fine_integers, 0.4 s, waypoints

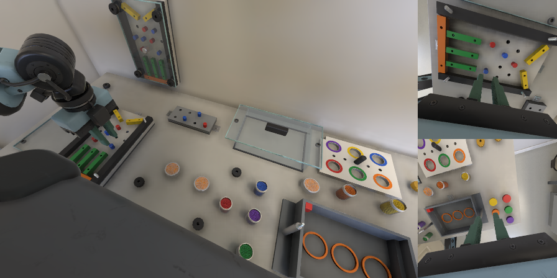R 372 -366 182, 0 0 -100, 0 -100 0, 26. L 354 388 66, 1 0 -100, 100 2 1, 20. Base. Camera 209 30 429, 55 24 -80, 40 -91 0
37213,-36631,18247,31409,-1,69,2588,35408,38775,6648,21933,22394,50,1976,0,0,0

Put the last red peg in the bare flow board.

37268,-36663,18215,31412,1,63,2588,40904,32507,9090,21948,22409,16,1976,-9,-21,-1
